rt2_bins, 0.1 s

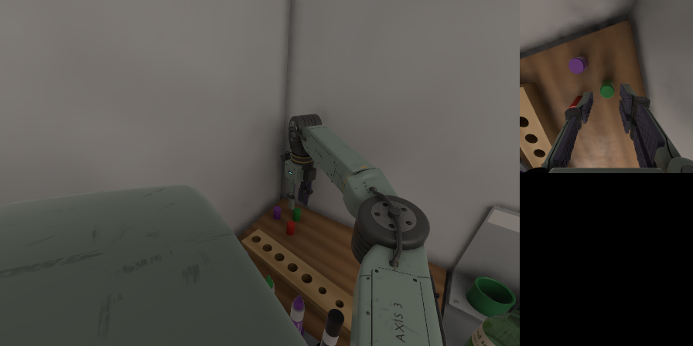R 595 579 877, 0 0 -100, 99 12 0, 39. Base. Camera 198 80 1365, 39 76 -52, 89 -46 0

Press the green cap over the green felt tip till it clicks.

0 128 128 128 128 128 128 172 128 128 128
